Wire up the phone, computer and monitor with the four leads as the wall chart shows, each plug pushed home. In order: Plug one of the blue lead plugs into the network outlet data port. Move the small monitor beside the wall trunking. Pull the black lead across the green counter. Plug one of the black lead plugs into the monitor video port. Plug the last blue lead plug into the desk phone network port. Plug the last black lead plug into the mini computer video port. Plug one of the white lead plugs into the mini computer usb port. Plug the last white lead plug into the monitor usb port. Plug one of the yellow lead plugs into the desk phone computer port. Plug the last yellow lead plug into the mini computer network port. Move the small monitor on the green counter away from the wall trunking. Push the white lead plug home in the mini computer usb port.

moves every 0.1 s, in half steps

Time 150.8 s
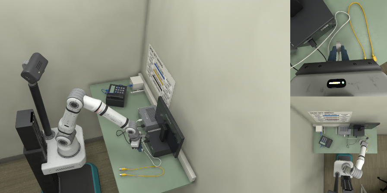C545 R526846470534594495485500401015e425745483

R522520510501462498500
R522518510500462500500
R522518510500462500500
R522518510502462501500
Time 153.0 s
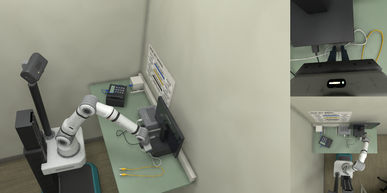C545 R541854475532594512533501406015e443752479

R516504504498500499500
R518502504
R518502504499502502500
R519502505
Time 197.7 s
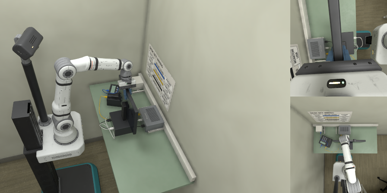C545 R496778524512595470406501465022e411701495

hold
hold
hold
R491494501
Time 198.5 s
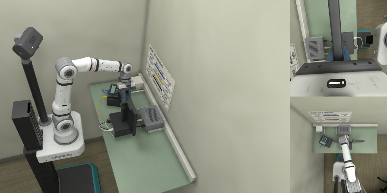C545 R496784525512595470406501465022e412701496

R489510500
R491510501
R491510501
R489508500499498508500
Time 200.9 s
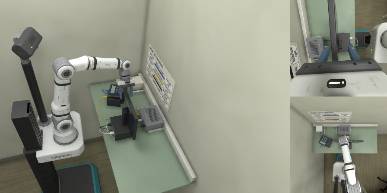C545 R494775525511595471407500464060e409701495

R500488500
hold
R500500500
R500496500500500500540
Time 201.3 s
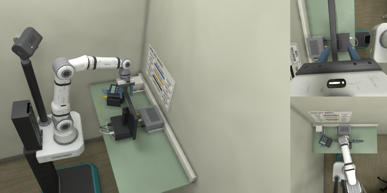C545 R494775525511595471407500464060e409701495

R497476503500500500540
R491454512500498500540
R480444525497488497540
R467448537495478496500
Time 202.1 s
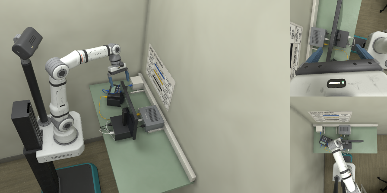C545 R481759540524592469421501439109e402700492

R457480548495472496500
R463486544495476496500
R478492526496486499500
R491496507500496500500
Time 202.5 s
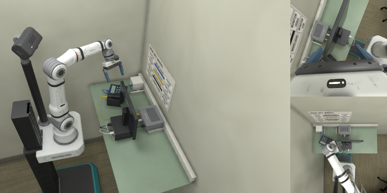C545 R474756547531590470430500428109e399700491

hold
R501500498
R504500501501498503460
R527504501504486508460
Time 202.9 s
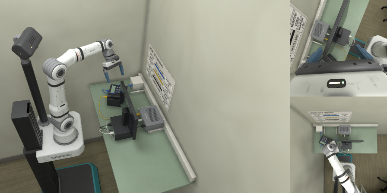C545 R475756547530591472432500427109e399700491

R553510500505476515460
R565512498506470517500
R566512501508468518500
R562510499508468518500
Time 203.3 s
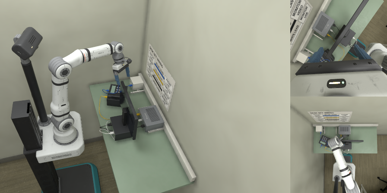C545 R489759547523596483450496413097e405700495

R562510499508470518460
R562512499506470517460
R562512499506468517460
R560512499508468518460
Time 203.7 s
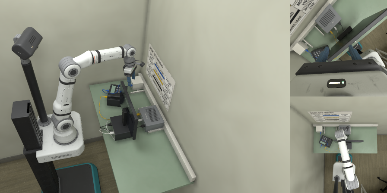C545 R503761547512599493473496404061e416703500

R558514498508468518468
R554520499508468518500
R550528497506470517500
R548540496503470516500
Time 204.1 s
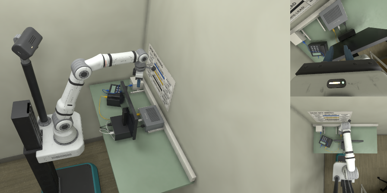C545 R514766546499600499496499400034e430707504

R549554495500468517500
R543568493498468518500
R537576492498468516500
R528580493498468516500
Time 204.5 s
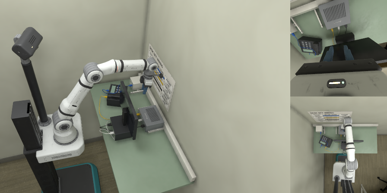C545 R523782545487599496521499402034e445716509

R522582491496470516500
R515582493498480512500
R508582495500490506500
R498582495
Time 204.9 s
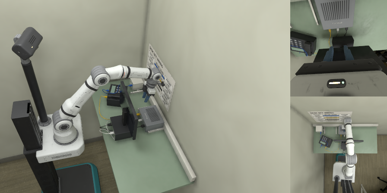C545 R526800544480598493534500406034e454723512

R493582495
R491582497
R491582497500500500500
R489582496
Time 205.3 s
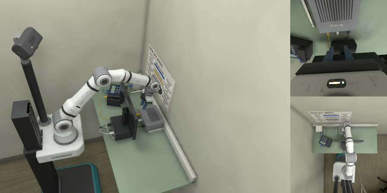C545 R524818543480598493534500406034e457725513

R489582496
R489582496500500500500
R489580496
R489582496499500502500
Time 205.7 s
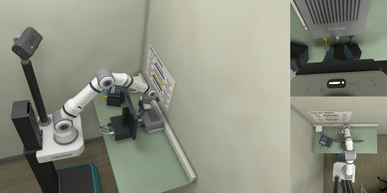C545 R522837542479598493534500406034e461729514

R491576497
R494546498
R498514499
hold
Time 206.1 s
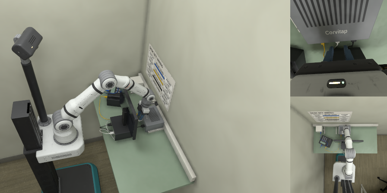C545 R521845541478597492534500406034e464733516

hold
R499512502
R497526501
R497534501
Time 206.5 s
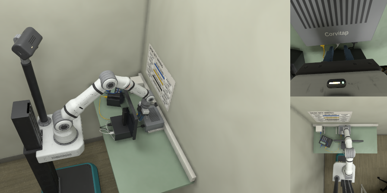C545 R521849542479597492534500406034e465734516

R497534501
R497532501
R499528502
R499518502
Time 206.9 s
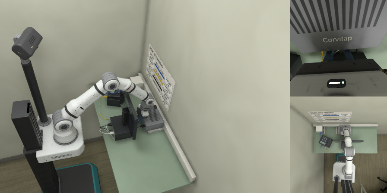C545 R520856542478597492534500406034e468738518

R500506500501500498500
hold
hold
R501500498500500500466
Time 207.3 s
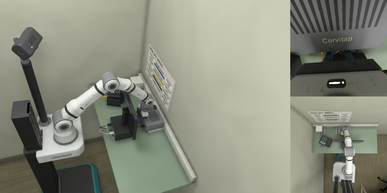C545 R520856542479598493534500406034e468738518

hold
hold
hold
hold
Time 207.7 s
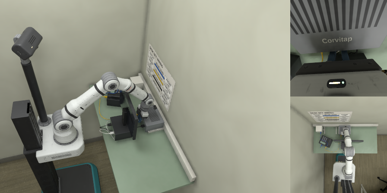C545 R520856542479598493534500406015e468738518

hold
hold
R504498500
R510498502
R514498503
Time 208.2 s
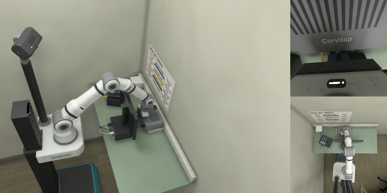C545 R520856542478597492534500406015e468738518

R518498504
R519498507
hold
hold
R517496506
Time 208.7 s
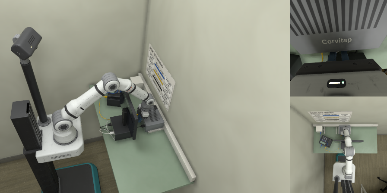C545 R521856542477597492534500406015e469739518

R518494504
hold
hold
R518492504499500502500
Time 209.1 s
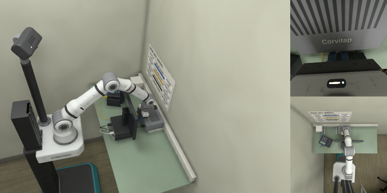C545 R521856542476597492534500406015e469739518

R518492504495500507500
R516492504495500509500
R516492504497500509500
hold
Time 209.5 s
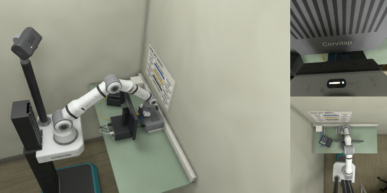C545 R521855542468594488534500406015e472744519

R515496506500500500500
hold
hold
R509498503
R504498501
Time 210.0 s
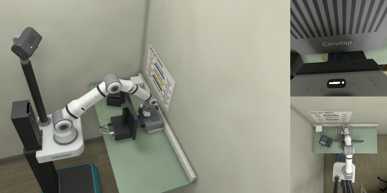C545 R521855542468594488534500406015e472744519

R502500501
hold
hold
R502498501500500500519
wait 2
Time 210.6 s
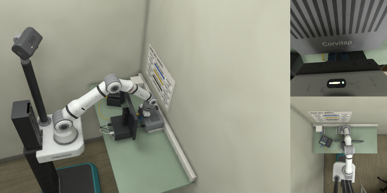C545 R521855542469594488534500406017e471743519

hold
hold
hold
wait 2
R499496502
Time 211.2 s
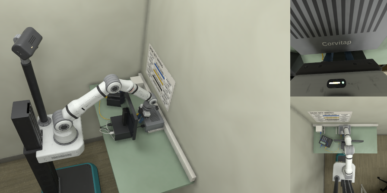C545 R521855541468594488534500406033e471743519

R499486502
R497476501
R496468499501500496500
R496464499502500494500
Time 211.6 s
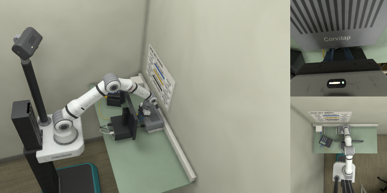C545 R520850542469595489534500406034e469740518

R498458499503500491500
R498466499503500491500
R498482499
hold
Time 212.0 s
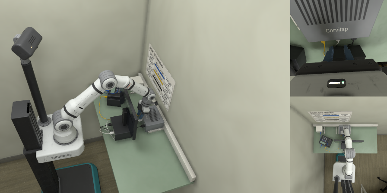C545 R520843541475596491534500406034e465734516

hold
hold
R504456501501500498536
R510414502
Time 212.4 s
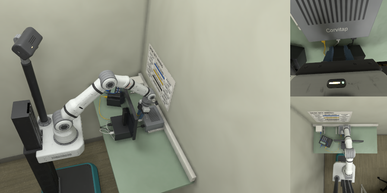C545 R521840542475596491534500406034e464733516

R512396502501500496500
R513400505
R513402505501500498500
R511402504501500498500
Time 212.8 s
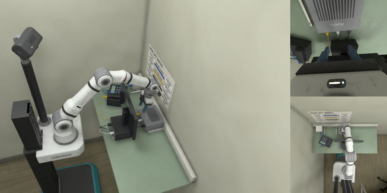C545 R524818543477597492534500406066e458726513

R509398503501500496500
R509400503501500496500
R502400505501502496500
R495402507502508494500
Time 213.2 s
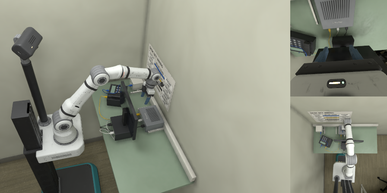C545 R525796544480598493534500406070e453721511

R485402507502516488500
R476404508502524482500
R467408509503528480500
R460416509502530482500
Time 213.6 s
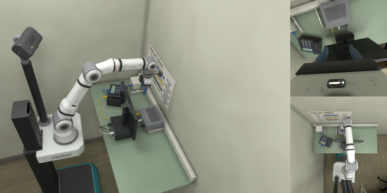C545 R520775546491600497518499402070e441713508

R454430509502528482500
R448444508501528479500
R444460507498526478500
R442472506496526477500
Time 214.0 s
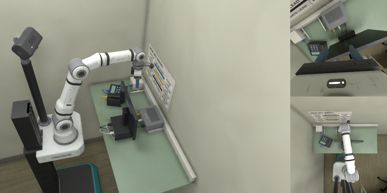C545 R509762547506600498496498400070e425705503

R440482506494526476500
R437486504494526476500
R432488505496524477500
R432488505496524477500
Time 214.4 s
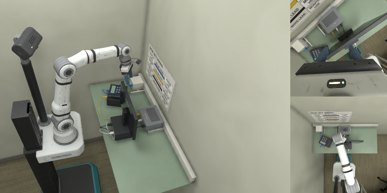C545 R495759549523597491476497403070e408701496

R433488503493526478500
R432488505493526478500
R432488505494526476500
R437488502496524477500
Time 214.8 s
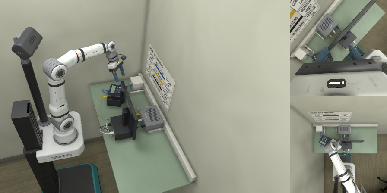C545 R480756549537591481457498410070e398700490

R461492501499514487500
hold
R502502501499502502500
hold
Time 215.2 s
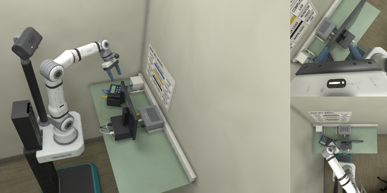C545 R475755549541588477451500413070e396700488

hold
hold
hold
hold
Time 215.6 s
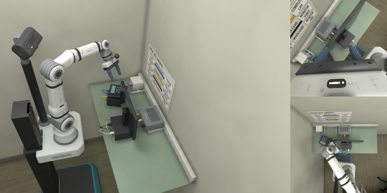C545 R475756550541588477451500413070e397700488

hold
hold
hold
hold
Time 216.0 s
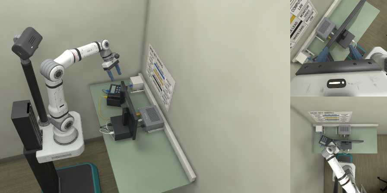C545 R475756550541588477451500413070e397700488

hold
hold
hold
hold
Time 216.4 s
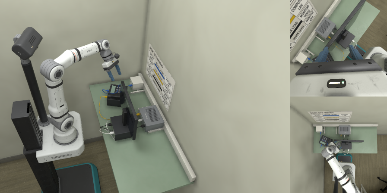C545 R475756550541588477451500413070e397700488

done
